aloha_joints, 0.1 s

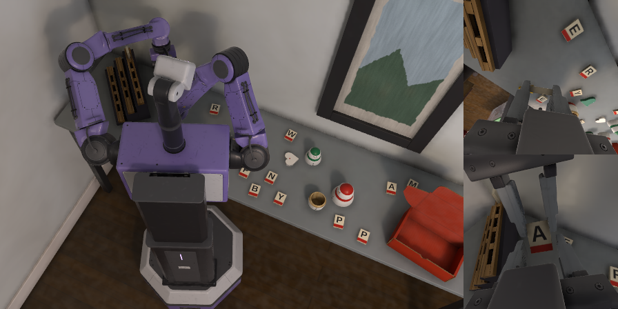R joints 144 -12 52 124 30 68 -55, 449 75 179, 85 23 -48, 26 -97 0, 50. L joints 127 20 50 88 -10 -93 88, 482 84 199, -26 -7 -96, 27 -96 0, 35. Torso joints 676. Base. Camera -619 -165 1595, 48 -1 -88, 2 -100 2
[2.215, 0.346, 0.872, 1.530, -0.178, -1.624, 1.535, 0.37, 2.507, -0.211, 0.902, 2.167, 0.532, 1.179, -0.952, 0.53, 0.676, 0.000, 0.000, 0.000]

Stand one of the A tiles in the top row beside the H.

[2.228, 0.347, 0.875, 1.524, -0.169, -1.639, 1.531, 0.27, 2.556, -0.164, 0.933, 2.207, 0.573, 1.171, -0.983, 0.53, 0.677, 0.000, 0.000, 0.000]
